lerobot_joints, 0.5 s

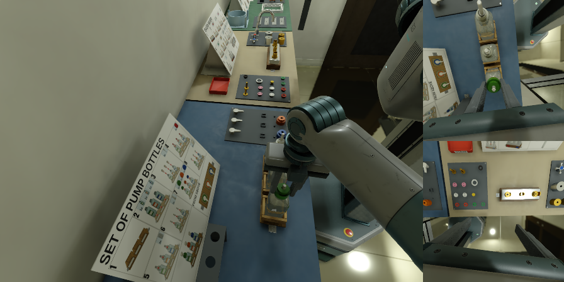R joints -16 128 20 124 -59 70 -139, 439 -381 277, 0 0 -100, 0 -100 0, 128. L joints 107 88 -101 132 -86 94 142, 382 460 157, 0 0 -100, -99 -16 0, 39. Torso joints 695. Base. Camera 441 742 662, 28 -58 -77, -93 -36 -7
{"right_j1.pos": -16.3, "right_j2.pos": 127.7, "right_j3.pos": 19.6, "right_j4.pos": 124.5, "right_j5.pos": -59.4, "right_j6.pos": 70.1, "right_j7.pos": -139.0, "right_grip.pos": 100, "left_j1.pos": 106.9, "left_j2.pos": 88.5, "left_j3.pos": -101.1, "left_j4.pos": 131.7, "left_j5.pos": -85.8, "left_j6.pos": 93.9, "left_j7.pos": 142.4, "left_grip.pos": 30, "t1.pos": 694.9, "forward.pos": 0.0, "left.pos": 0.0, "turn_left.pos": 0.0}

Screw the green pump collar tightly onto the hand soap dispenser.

{"right_j1.pos": -16.3, "right_j2.pos": 127.7, "right_j3.pos": 19.7, "right_j4.pos": 124.4, "right_j5.pos": -59.3, "right_j6.pos": 70.1, "right_j7.pos": -139.0, "right_grip.pos": 100, "left_j1.pos": 103.6, "left_j2.pos": 88.8, "left_j3.pos": -98.8, "left_j4.pos": 132.1, "left_j5.pos": -86.7, "left_j6.pos": 93.2, "left_j7.pos": 92.9, "left_grip.pos": 23, "t1.pos": 694.7, "forward.pos": 0.0, "left.pos": -0.1, "turn_left.pos": 0.0}
